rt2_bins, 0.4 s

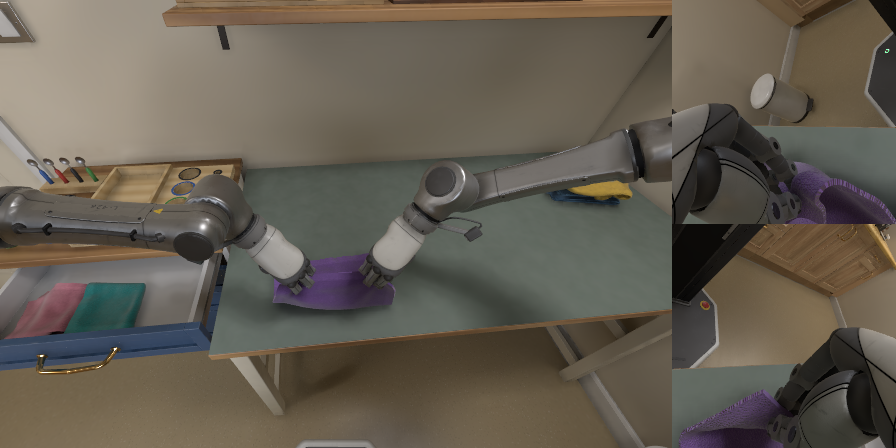R 468 -92 897, 23 18 -96, -74 67 -5, 0, tips 19 50 131, 23 61 136, 7 60 134, -11 55 131. L 462 90 893, 33 -11 -94, 56 82 10, 0, tips 18 -49 132, 27 -64 137, 6 -62 136, -11 -55 131. Base. Head 0 46. Camera 136 0 1401, 69 0 -72, 0 -100 0

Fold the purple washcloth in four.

0 150 130 121 132 143 137 255 128 128 128 128 128 128 128 128 128 128 128 128 142 130 122 128 137 139 254 128 128 128 128 128 128 128 128 128 128 128 128 128 128 128 128 128
